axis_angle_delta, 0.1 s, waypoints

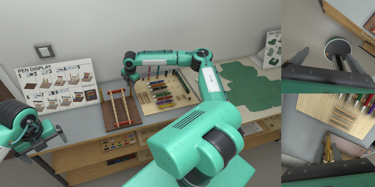R 655 -245 129, 0 0 -100, -97 -22 0, 24. L 426 283 331, 0 0 -100, 0 -100 0, 110. Camera 45 200 915, 50 -44 -75, -63 -78 4

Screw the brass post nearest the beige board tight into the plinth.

right position: 0.0 -0.1 0.0; rotation: 0.00 0.00 1.00 16.4
left position: 0.0 -0.1 0.0; rotation: 0.30 0.10 -0.95 0.1
